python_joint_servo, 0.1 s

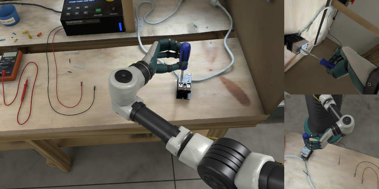R joints 44 -6 47 -82 -92 3, 535 -351 208, -58 -79 -20, 81 -58 -9, 21, tips 14 27 124, 21 63 126, 4 63 125, -13 61 122, -27 59 109. Torso joints 426. Camera 275 58 770, 40 -36 -85, -73 -68 -6
arm.servo_j([0.760, -0.098, 0.821, -1.426, -1.614, 0.056])
arm.gripper.move(0.021)
arm.move_thumb(0.014, 0.027, 0.124)
arm.move_index(0.021, 0.063, 0.126)
arm.move_middle(0.004, 0.063, 0.125)
arm.move_ring(-0.013, 0.061, 0.122)
arm.move_little(-0.027, 0.059, 0.109)
torso.move(0.426)

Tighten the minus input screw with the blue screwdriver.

arm.servo_j([0.916, -0.078, 0.531, -1.373, -1.746, 0.225])
arm.gripper.move(0.007)
arm.move_thumb(0.015, 0.052, 0.116)
arm.move_index(0.021, 0.048, 0.121)
arm.move_middle(0.004, 0.058, 0.123)
arm.move_ring(-0.012, 0.054, 0.119)
arm.move_little(-0.027, 0.058, 0.109)
